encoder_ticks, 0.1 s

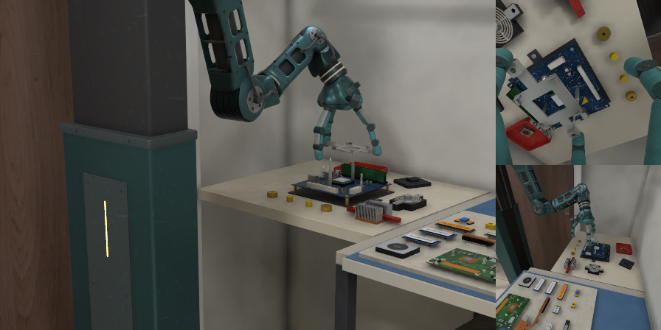R joints -2 9 108 -37 -97 -125, 449 -50 128, 0 0 -100, -43 90 0, 139, tips 0 -86 152, 57 33 155, -70 40 152. Torso joints 768. Base. Camera -990 -1037 496, 73 64 -23, 66 -75 -1
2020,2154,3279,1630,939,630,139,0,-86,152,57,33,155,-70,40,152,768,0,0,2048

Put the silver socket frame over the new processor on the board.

1956,2211,3187,1613,928,702,122,2,-75,155,55,32,155,-60,29,155,768,0,0,2048
